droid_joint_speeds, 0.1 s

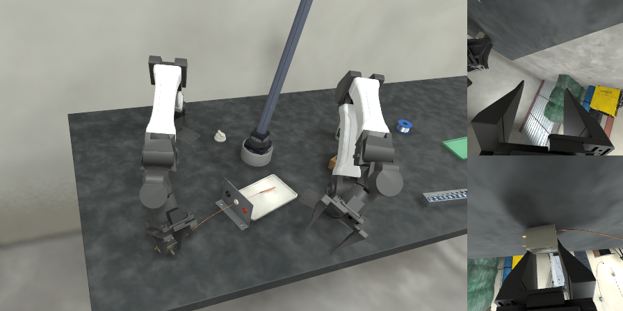R joints 34 39 80 31 70 -32, 467 25 19, 20 55 -81, -95 32 -1, 39. L joints -30 -43 147 32 54 -12, 289 326 112, 78 -23 -58, 8 96 -26, 75. Camera 959 404 840, -69 -35 -63, -53 84 12

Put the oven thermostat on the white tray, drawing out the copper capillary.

[-0.03, 0.07, -0.31, 0.36, -0.02, -0.05, 0.61, 0.00, 0.00, 0.00, 0.00, 0.00, 0.00, 0.00]
